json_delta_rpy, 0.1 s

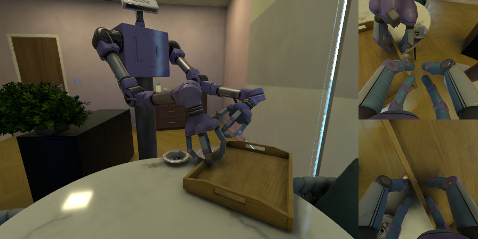R 711 -140 778, 30 10 -95, 59 -80 11, 51, tips 0 -35 179, 34 0 179, 0 35 179, -34 0 179. L 656 34 838, -21 -79 -57, -79 -21 58, 30, tips 0 25 179, 25 0 179, 0 -25 179, -25 0 179. Camera 1083 -641 1081, -72 66 -23, 68 73 -3

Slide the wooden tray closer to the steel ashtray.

{"right": {"position": {"x": 0.1, "y": -1.2, "z": -0.4}, "rotation": {"roll": 0.8, "pitch": 0.3, "yaw": -2.8}, "grip": 0.25}, "left": {"grip": 0.16}}
